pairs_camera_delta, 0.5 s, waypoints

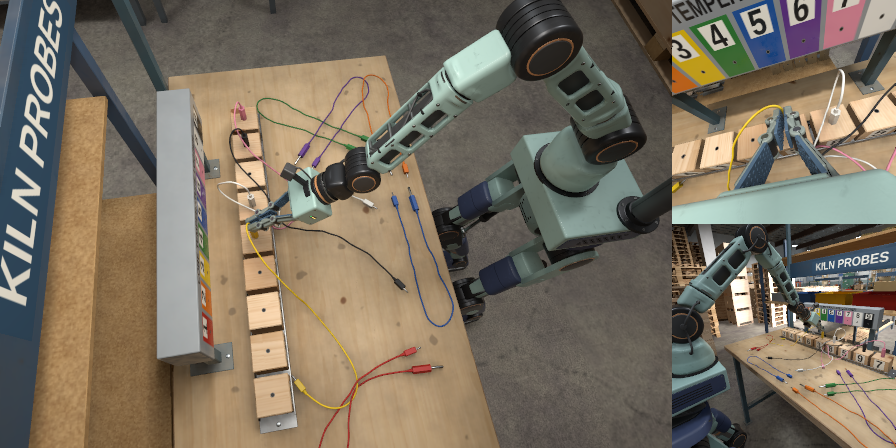R -177 -2 936, -81 36 46, -17 -90 40, 3. Base. Camera 1008, 4 -41 -91

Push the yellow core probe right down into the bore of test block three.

position x=+2 y=+5 z=+13 rotation rx=+0.6 ry=+2.6 rz=-1.1 grip=+24 | base forward=+0 left=+0 turn_left=+0.0
